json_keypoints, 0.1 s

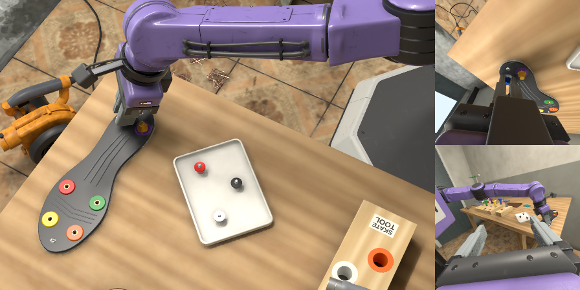R 455 -229 978, 15 99 -7, 99 -15 0, 94. L 715 8 788, 32 -11 -94, 12 99 -7, 11. Camera 757 623 1738, -14 -47 -87, -94 35 -3
{"right": {"points": [437.0, -347.7, 985.9, 398.6, -220.8, 977.4, 511.3, -237.9, 977.7]}, "left": {"points": [676.7, 20.8, 901.1, 716.7, 23.7, 786.9, 712.9, -7.4, 789.1]}}

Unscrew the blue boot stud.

{"right": {"points": [440.7, -347.7, 984.1, 402.2, -220.9, 975.8, 514.9, -237.9, 975.7]}, "left": {"points": [675.7, 20.3, 897.3, 710.2, 17.2, 782.0, 715.9, -1.6, 786.0]}}
